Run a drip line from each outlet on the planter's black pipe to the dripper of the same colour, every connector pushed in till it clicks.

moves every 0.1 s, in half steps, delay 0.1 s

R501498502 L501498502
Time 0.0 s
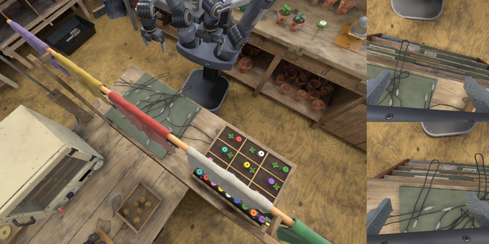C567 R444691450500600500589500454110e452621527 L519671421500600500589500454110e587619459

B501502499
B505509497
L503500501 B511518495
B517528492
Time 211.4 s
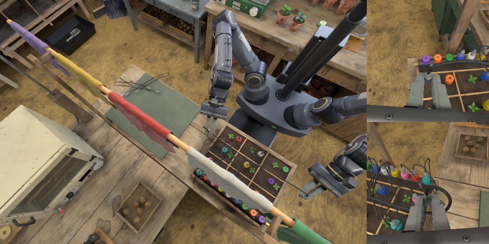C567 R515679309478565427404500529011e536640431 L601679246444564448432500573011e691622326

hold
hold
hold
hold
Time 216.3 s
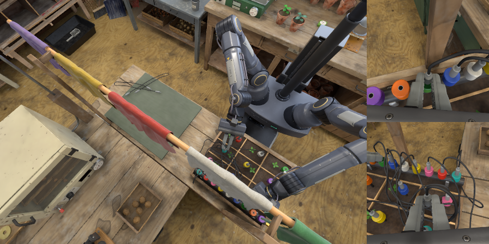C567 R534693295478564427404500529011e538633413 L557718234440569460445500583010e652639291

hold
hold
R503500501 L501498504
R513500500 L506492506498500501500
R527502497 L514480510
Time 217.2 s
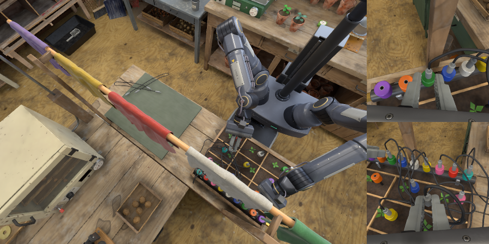C567 R545694293479565427404500528011e539633408 L562708237438566457445502583019e659633296

R641496472500490500500e502506415 L595404492481494500500
R638496470500490500500e510508407 L609426478474496488500
R638498470500490500500e520510400 L618454469464504464500
R642502471499488498500e530512392 L625474464454514442500
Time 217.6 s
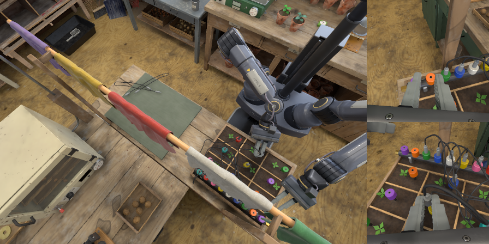C567 R573693287483565426403500522011e539634392 L581689235440559446442514580019e676625309

R634516472497488499500e539516393 L623494463456518431500
R632530470498488501500e550522389 L628502461461518425500
R605548473500490500500e548528402 L631506462467516425500
R580558480500492500500e542532420 L635504463471512425500
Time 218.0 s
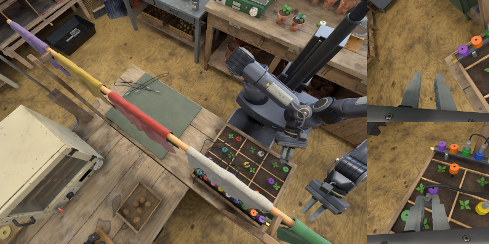C567 R604698279490564424401500513011e550638363 L610687226464563431474564572019e685622318

R543550489 L623496471479504442500
R518532496 L605488478487496462500
R503512501 L570486488493494481500
L538490495497494491500
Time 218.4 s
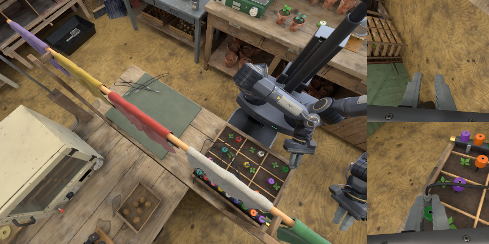C567 R612707276491564424401500511011e553642356 L633686220485563424501577563019e688622322

L515494499
hold
hold
hold
hold
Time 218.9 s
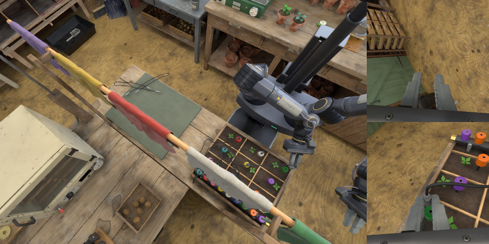C567 R612707276491564424401500511011e553642356 L638685219490562422503578562019e689622323

hold
R499498503 L498496505
hold
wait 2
R497518503502500499500
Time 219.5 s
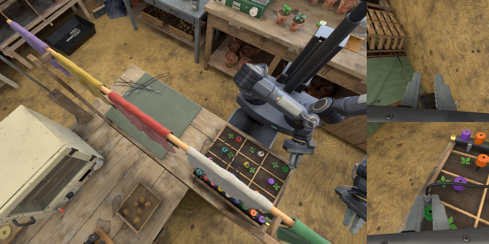C567 R612707276491564424401500511011e553642356 L638685219489562422503578562019e689622323

R497536503504500499500
R497540503
R499532503502500499500
R499526504
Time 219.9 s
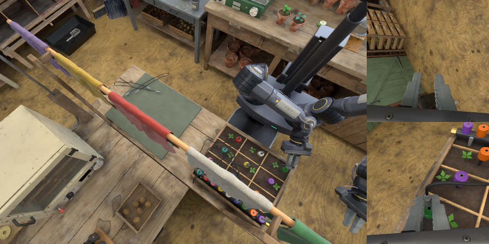C567 R612713276492566425401500511011e553644354 L638685219489562422503578562019e689622323

R499524504
R499522504
R499528503e498518484
R499534503e497522480 L499500503
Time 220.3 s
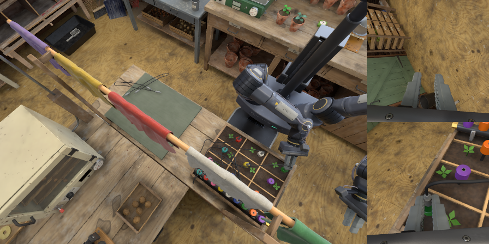C567 R612717276492565425401500511011e553646352 L638685219489562422503578562019e689622323

R499536503
R499534503
R499530503
R499516503
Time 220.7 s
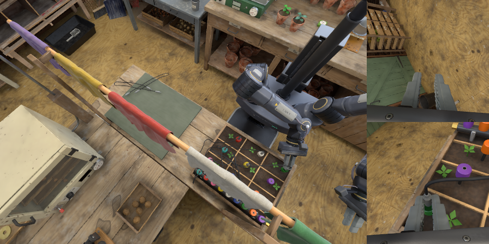C567 R612719276492563423401500511011e553647350 L637685219489562422503578562019e689622323

R499502503
R499500503
hold
hold
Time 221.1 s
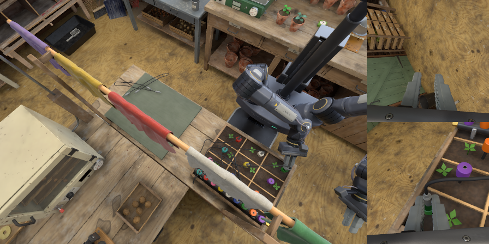C567 R612719276492566425401500511011e553647351 L637685219490562422503578562019e689622323

hold
R499500503502500499510
R499500503502500499509
hold
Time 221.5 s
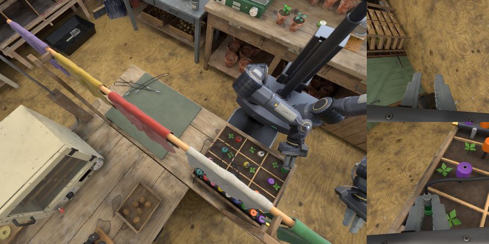C567 R612719276492566425401501511011e553647351 L638685219489562422503578562019e689622323

hold
hold
hold
R499496504
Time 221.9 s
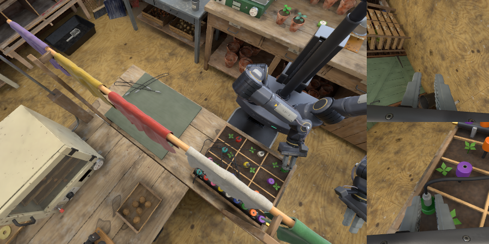C567 R612719276492566426401501511020e553647351 L638685219489562422503578562019e689622323

R500490511499500503500
R500480519495496504500
R501452534489492506500
R498426549482490510500e492456560
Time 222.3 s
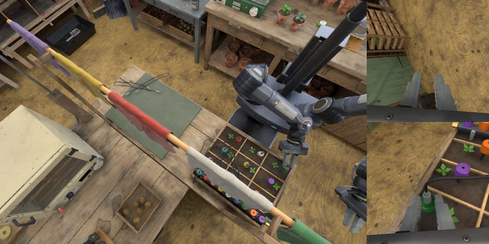C567 R612714279493563423400498508020e553643355 L638685219489562422503578562019e689622323

R483400559476492517500e490444586
R463388564471496521500e488438610
R434398566474506522500e492440626
R410422568483518519500e496448633
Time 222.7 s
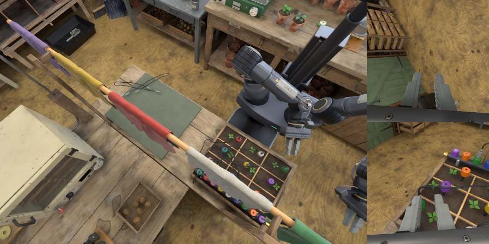C567 R607695290489549413401488506020e551634370 L638685219489562422503578562019e689622323

R390450573495532510500e505458634
R377472578504544501500e517468632
R372492581512554492500
R370502582516560484500
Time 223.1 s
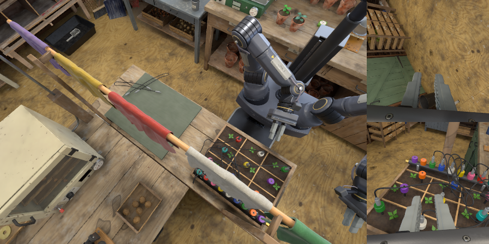C567 R580686308462548421408483535020e555623405 L637685219489562422503578562019e689622323

R374504583512562481500
R376502586510564481500
R393496580507556489500
R412490569501546496500
